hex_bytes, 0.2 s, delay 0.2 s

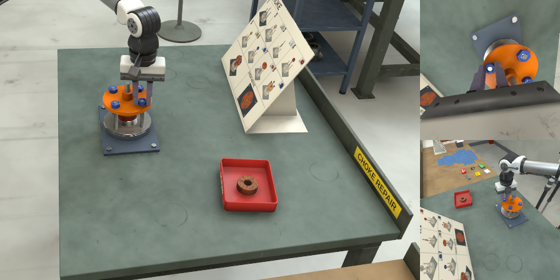R -106 772 1112, 0 100 0, -100 0 -9, 21. Base. Camera 896, 6 62 78, 100 -10 0

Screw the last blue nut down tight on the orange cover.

8008008007FA7FDD74FF3800800800
